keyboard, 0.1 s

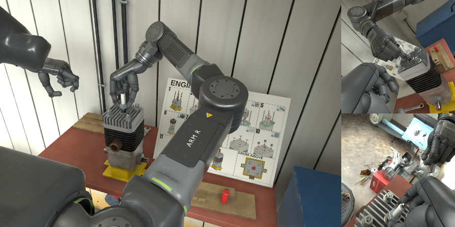R -122 375 660, -1 96 -26, -100 0 3, 7, tips 15 31 124, 15 62 125, 7 45 63, -10 43 56, -22 42 51. L -296 371 695, 37 93 0, -93 37 -2, 17, tips 17 -24 106, 17 -69 108, 6 -44 74, -10 -40 66, -21 -39 59. Base. Camera 633, 3 52 85, 100 -5 0

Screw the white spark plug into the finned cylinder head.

R> f2 x7
